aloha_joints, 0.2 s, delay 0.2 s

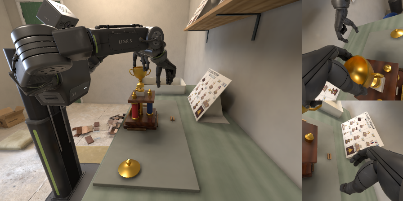R joints 119 40 -106 84 117 -58 -9, 585 -130 287, 0 1 -100, 64 77 1, 53, tips 13 6 105, 20 72 106, 6 72 105, -8 34 55, -18 33 50. L joints 131 35 -102 110 104 -59 37, 461 22 326, -1 -2 -100, -77 64 -1, 69, tips 13 1 105, 20 -81 105, 5 -81 105, -8 -34 48, -18 -34 44. Torso joints 672. Base. Camera 567 -709 440, -6 93 -37, 100 6 0
[2.286, 0.617, -1.787, 1.918, 1.820, -1.028, 0.647, 0.86, 0.013, 0.001, 0.105, 0.020, -0.081, 0.105, 0.005, -0.081, 0.105, -0.008, -0.034, 0.048, -0.018, -0.034, 0.044, 2.075, 0.698, -1.852, 1.468, 2.044, -1.018, -0.164, 0.66, 0.013, 0.006, 0.105, 0.020, 0.072, 0.106, 0.006, 0.072, 0.105, -0.008, 0.034, 0.055, -0.018, 0.033, 0.050, 0.672, 0.000, 0.000, 0.000]

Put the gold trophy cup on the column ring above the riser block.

[2.276, 0.619, -1.795, 1.931, 1.801, -1.015, 0.659, 0.67, 0.014, -0.021, 0.105, 0.019, -0.069, 0.106, 0.005, -0.070, 0.105, -0.008, -0.034, 0.048, -0.018, -0.034, 0.044, 2.075, 0.698, -1.852, 1.468, 2.044, -1.018, -0.164, 0.66, 0.013, 0.007, 0.105, 0.020, 0.072, 0.106, 0.006, 0.072, 0.105, -0.008, 0.034, 0.055, -0.017, 0.033, 0.049, 0.672, 0.000, 0.000, 0.000]
